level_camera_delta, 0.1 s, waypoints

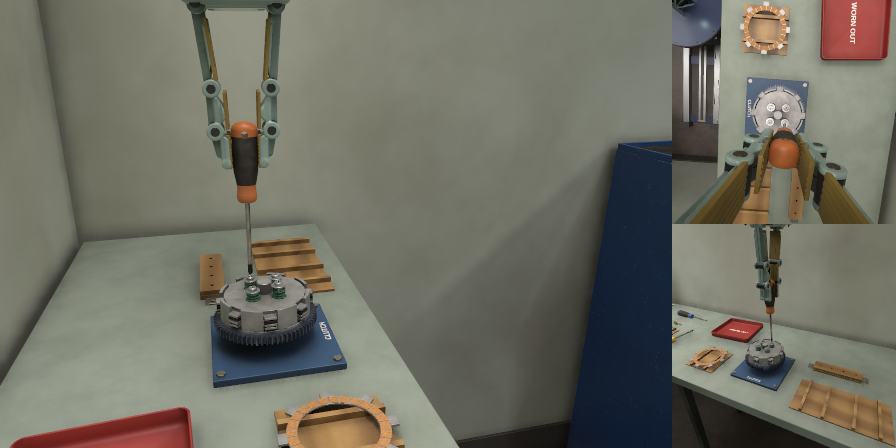R -114 121 656, 0 100 0, -99 0 -17, 31. Base. Camera 395, 0 32 95, 100 0 0

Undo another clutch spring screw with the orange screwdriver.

R500500500500523500491 B500500500
